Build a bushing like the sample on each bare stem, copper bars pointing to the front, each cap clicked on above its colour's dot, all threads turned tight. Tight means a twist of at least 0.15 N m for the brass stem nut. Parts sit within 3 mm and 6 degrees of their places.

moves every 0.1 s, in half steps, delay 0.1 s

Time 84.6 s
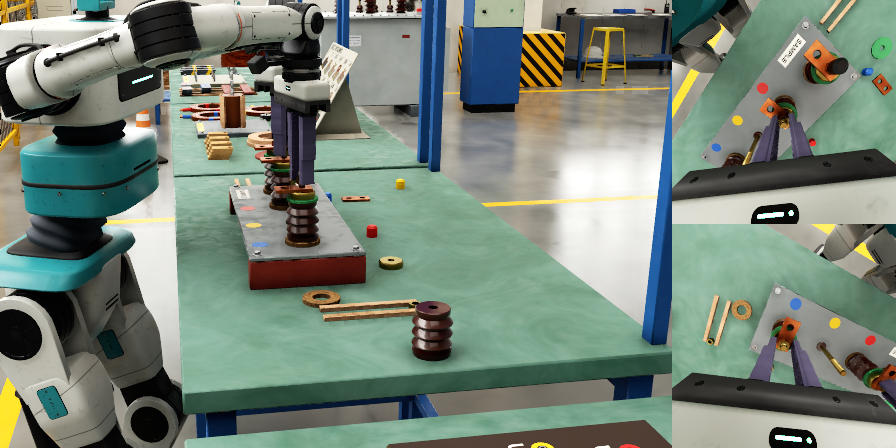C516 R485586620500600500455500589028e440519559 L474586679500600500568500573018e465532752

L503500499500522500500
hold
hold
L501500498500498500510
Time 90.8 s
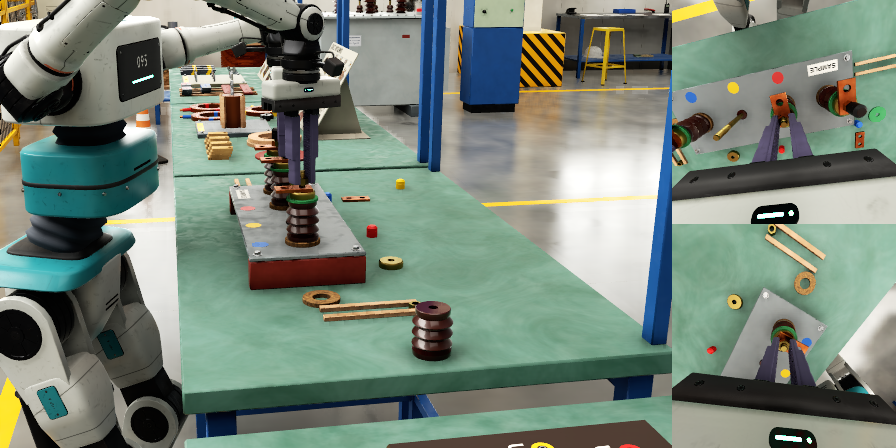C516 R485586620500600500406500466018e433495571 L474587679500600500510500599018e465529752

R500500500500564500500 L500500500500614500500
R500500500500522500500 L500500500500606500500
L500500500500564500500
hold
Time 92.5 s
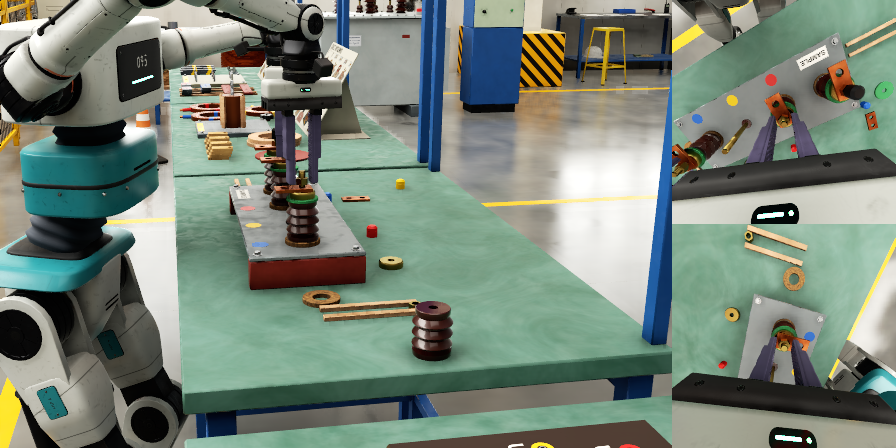C516 R485586620500600500409500459028e434498569 L474587678500600500503500600028e465530752

R500500500500388500500 L500498500500386500500
R500500500500388500500 L500500500500388500500
R500500500500388500500 L500500500500388500500
R500502500500388500500e507520490 L500500500500388500500e495484502
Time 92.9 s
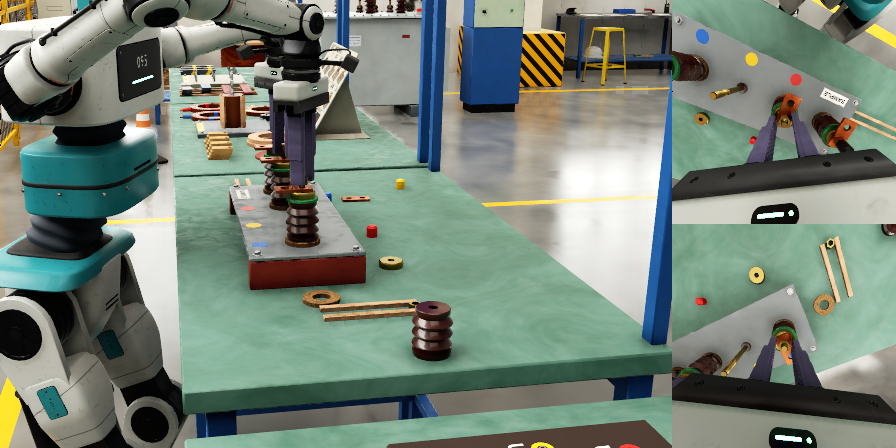C516 R485586620500600500473500404028e436504564 L474587678500600500425500566028e464526753

R500500500500388500500 L500500500500388500500
R498500499500386500500 L500500500500388500500
R500502500500386500500 L500500500498388499500e494486504
R500500500500388500500 L500500500498386499500
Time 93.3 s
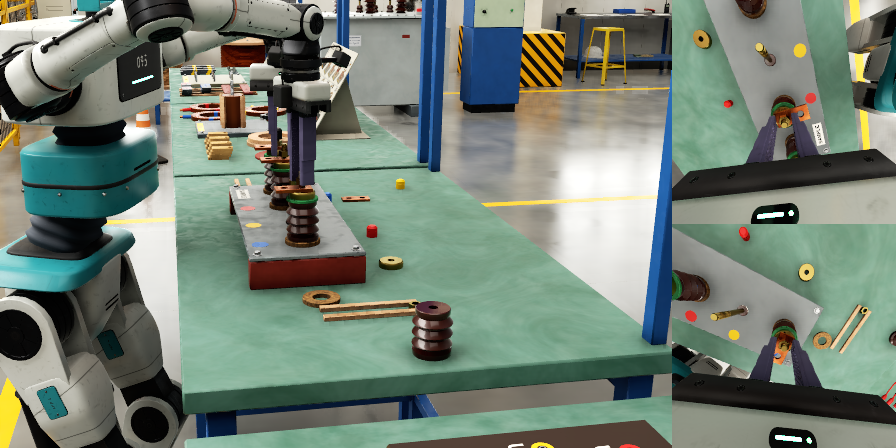C516 R485586620500600500565500424028e438511561 L474587678500600500403500475028e463522753

R500500500500388500500 L499500502500386500500
R500500500500388500500e504516495 L500500500500388500500e494480498
R500500500500388500500 L501500498500388500500
R500500500500388500500 L498498499500388500500
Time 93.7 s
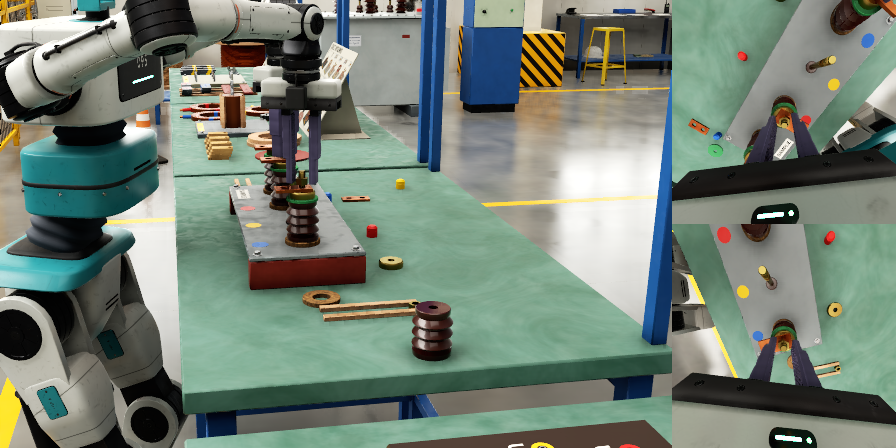C516 R485586620500600500600500501028e439515560 L474587678500600500458500409028e462519753

R500500500500388500500 L500500500500388500500
R500500500499388502500e504514500 L500500500500388500500e494480499
R500500500500388500500 L500500500500388500500
R500502500500386500500 L500500500500388500500
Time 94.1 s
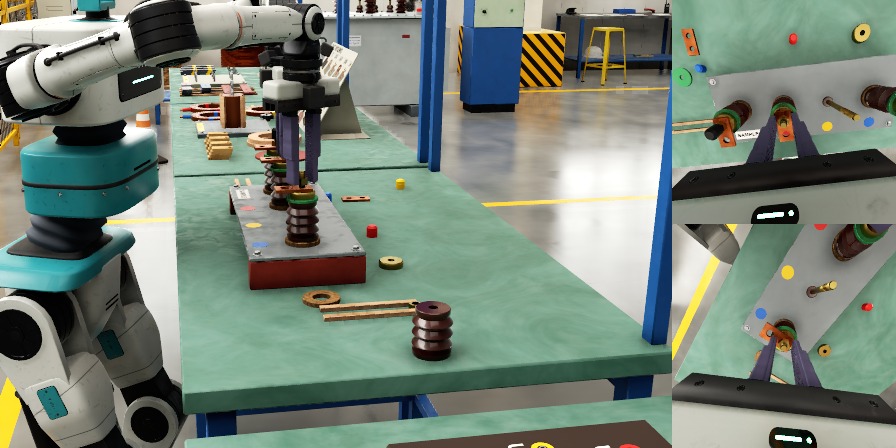C516 R485586620500600500564500577028e440519559 L474587679500600500542500409028e461515752

R500500500500386500500 L500500500500386500500e493480497
R500500500500388500500 L500500500500394500500
R500500500500388500500e504508502 L500500500500436500500
R500500500498396499472 L500500500500480500472
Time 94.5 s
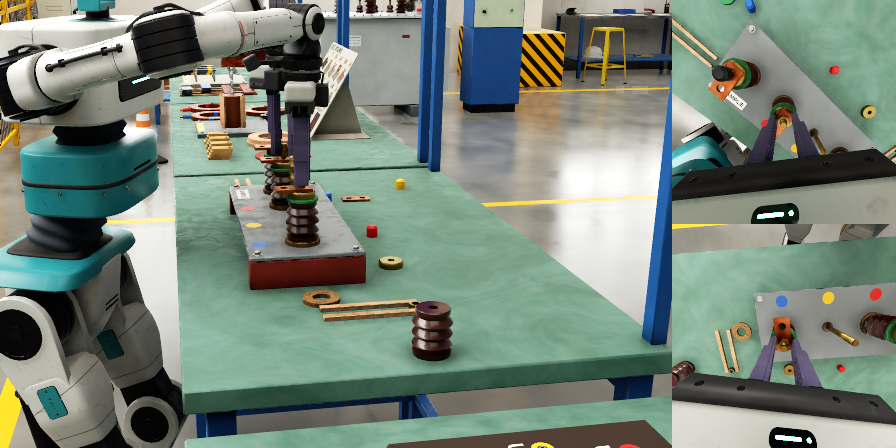C516 R485586620500600501482499598028e441523558 L474587678500600500591500459028e459512752

R500500500498436499500
R500500500500478500500
R500500500
L500500500500500500500
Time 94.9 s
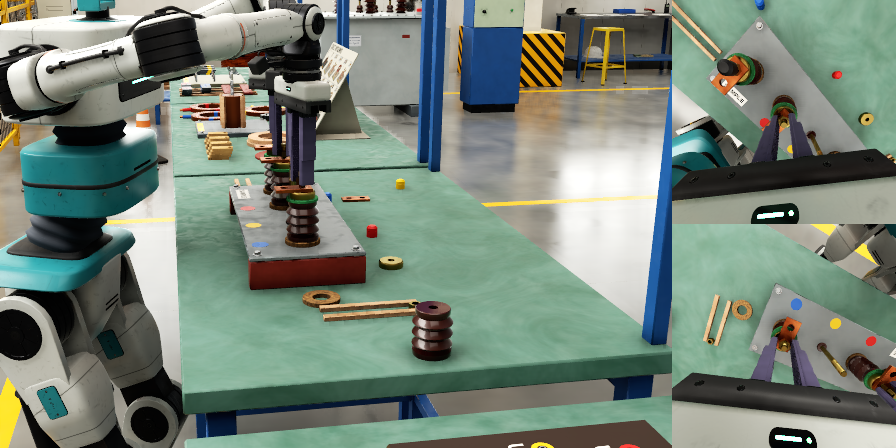C516 R485586620500600500454500589018e442523558 L474587679500600500592500460018e459512752

hold
R500500500500508500500
R500500500500548500500
R500500500500592500500 L500500500500508500500
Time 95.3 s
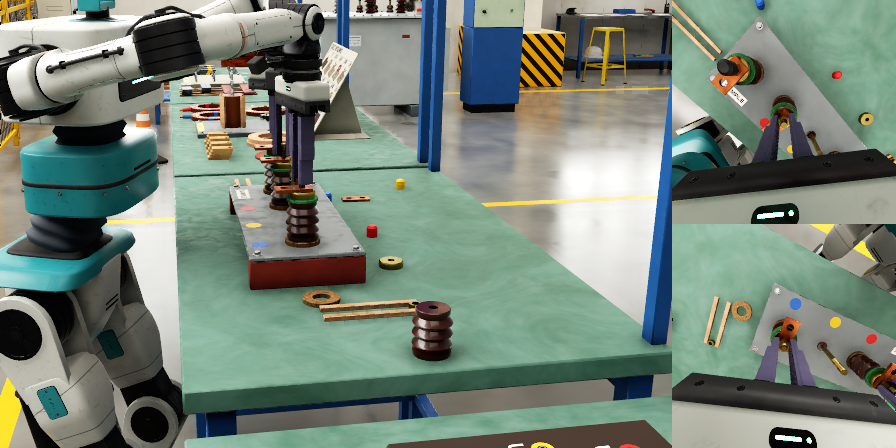C516 R485586620500600500469500595018e442523558 L474587679500600500592500460018e459512752

R500500500500610500500e497482503 L500500500500548500500
R500500500500612500500 L500500500500592500500
R500500500500612500500 L500500500500610500500
R500500500500612500500 L500500500500612500500e504514502
